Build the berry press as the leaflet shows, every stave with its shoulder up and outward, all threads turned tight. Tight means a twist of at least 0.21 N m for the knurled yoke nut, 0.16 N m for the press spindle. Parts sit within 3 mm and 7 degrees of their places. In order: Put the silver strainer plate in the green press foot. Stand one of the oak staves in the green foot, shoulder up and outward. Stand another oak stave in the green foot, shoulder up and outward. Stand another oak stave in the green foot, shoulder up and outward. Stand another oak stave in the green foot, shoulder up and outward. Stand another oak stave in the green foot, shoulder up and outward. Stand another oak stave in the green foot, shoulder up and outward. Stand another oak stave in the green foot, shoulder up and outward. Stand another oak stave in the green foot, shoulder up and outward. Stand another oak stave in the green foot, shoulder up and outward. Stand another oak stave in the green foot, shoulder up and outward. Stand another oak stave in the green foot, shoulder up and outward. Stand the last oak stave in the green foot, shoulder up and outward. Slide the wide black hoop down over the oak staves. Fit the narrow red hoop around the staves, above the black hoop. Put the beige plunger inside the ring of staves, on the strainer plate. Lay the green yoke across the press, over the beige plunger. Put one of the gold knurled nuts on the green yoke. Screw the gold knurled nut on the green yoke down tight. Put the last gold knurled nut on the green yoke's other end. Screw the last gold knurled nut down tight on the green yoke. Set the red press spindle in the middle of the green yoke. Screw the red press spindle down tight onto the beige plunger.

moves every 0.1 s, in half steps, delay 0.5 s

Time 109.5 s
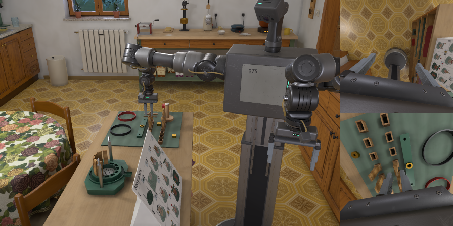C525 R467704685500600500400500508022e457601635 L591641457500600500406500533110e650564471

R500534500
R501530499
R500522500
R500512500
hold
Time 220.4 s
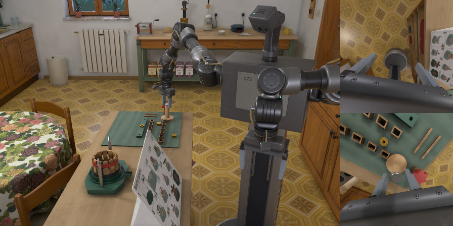C525 R494709722500600500436500576046e519587694 L571651461501600500412501547110e631575466

R500500500500500500460
hold
R500498500
R500488500
R500472497
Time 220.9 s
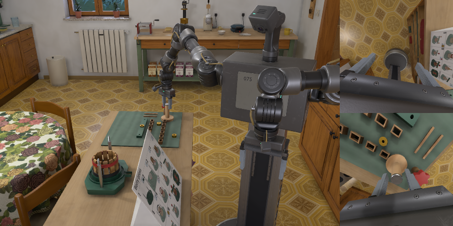C525 R494710722500600500436500576034e519587694 L571651461501600500412501547110e631575466

R496448490
R492430475
R478436445
R465452418
R456464405e470454463
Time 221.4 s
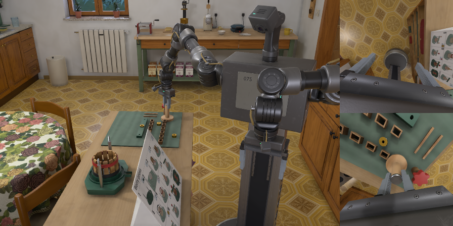C525 R494708722500600500436500576027e519585694 L571651461501600500412501547110e631575466

R455470404e467460463
R455474404
R456474402
R458472401
R458470401
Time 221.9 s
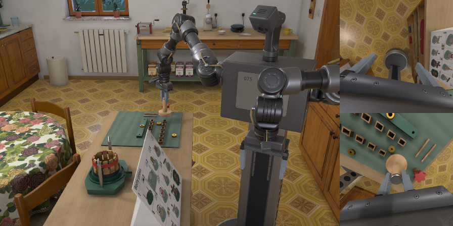C525 R488694709500600501436500577027e516570685 L571651461501600500412501547110e631575466

R456472402
R455474404
R455474404497498500500
R456472402
R458472401
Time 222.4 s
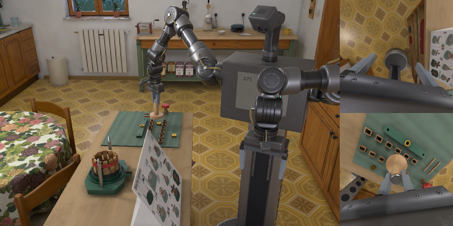C525 R477687685500600501436500576027e509563678 L571651461501600500412501547110e631575466

R457472400
R456472402
R455472401
R455474404
R456472402
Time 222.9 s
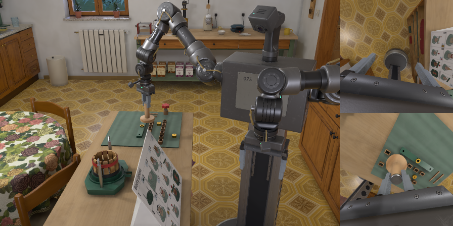C525 R464679657500600500435501576027e498557665 L571651461501600500412501547110e631575466

R456472402e462496442
R456472402500498500500
R455472401
R455474401
R455478401
